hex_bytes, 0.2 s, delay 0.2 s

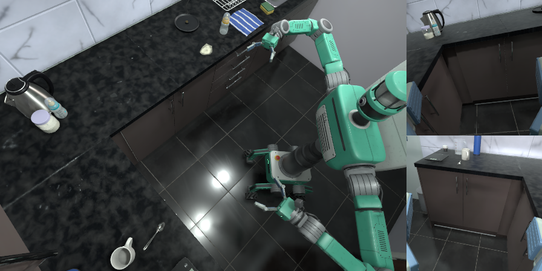R 373 847 842, -59 14 -79, -78 15 61, 116. L 339 884 157, -72 11 68, 69 -1 73, 116. Base. Camera 1113, 9 91 40, 100 -10 0

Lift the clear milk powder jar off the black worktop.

80080080080080080000175C6EF8EC88480D7B2000800800800
